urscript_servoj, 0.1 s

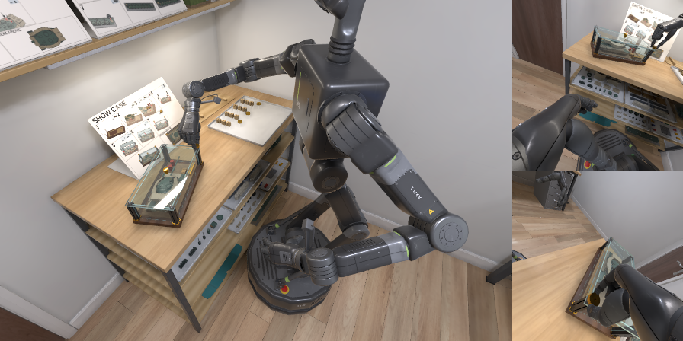R joints 50 49 -58 95 92 -62 -46, 451 -179 129, 2 3 -100, 21 98 4, 11, tips 16 28 125, 15 63 126, 7 45 69, -10 41 63, -21 41 56. L joints -51 27 27 123 86 -63 -6, 153 258 55, -21 -72 -66, -97 9 21, 96, tips 15 12 123, 21 -106 124, 4 -106 125, -13 -107 122, -28 -104 102. Torso joints 396. Base. Camera 286 685 804, -8 -71 -70, -99 10 1
servoj([0.8694, 0.8636, -1.0063, 1.6582, 1.6010, -1.0848, -0.8100]) # right
rq_move(225) # right
set_thumb([0.016, 0.028, 0.125]) # right
set_index([0.015, 0.063, 0.126]) # right
set_middle([0.007, 0.045, 0.069]) # right
set_ring([-0.010, 0.041, 0.063]) # right
set_little([-0.021, 0.041, 0.056]) # right
servoj([-0.8820, 0.4630, 0.4669, 2.1430, 1.5091, -1.0971, -0.1046]) # left
rq_move(0) # left
set_thumb([0.015, 0.012, 0.123]) # left
set_index([0.021, -0.106, 0.124]) # left
set_middle([0.004, -0.106, 0.125]) # left
set_ring([-0.013, -0.107, 0.122]) # left
set_little([-0.028, -0.104, 0.102]) # left
set_torso([0.396])
set_base([0.000, 0.000, 0.0000])

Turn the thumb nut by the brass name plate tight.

servoj([0.8694, 0.8644, -1.0064, 1.6598, 1.6013, -1.0849, -0.8081]) # right
rq_move(211) # right
set_thumb([0.017, 0.024, 0.125]) # right
set_index([0.014, 0.067, 0.125]) # right
set_ring([-0.010, 0.041, 0.062]) # right
set_base([0.000, 0.000, 0.0002])
